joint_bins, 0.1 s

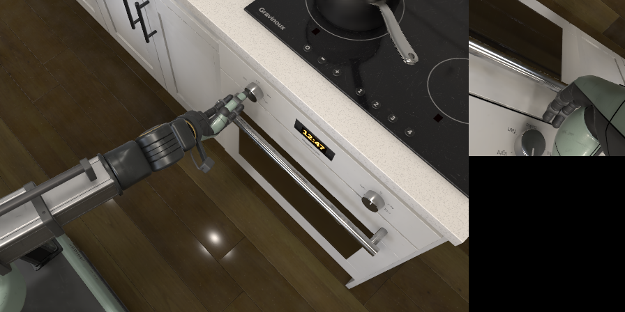R joints -83 83 79 92 -149 30 -19, 108 773 820, 1 100 7, -26 7 -96, 57, tips 15 11 125, 21 83 126, 4 83 125, -12 84 122. Torso joints 473. Camera 458 442 1634, -30 27 -92, 68 74 0

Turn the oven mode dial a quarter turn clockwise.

128 128 131 131 127 128 129 127 128 128 128 128 128 128 128 128 128 128 128 128 128
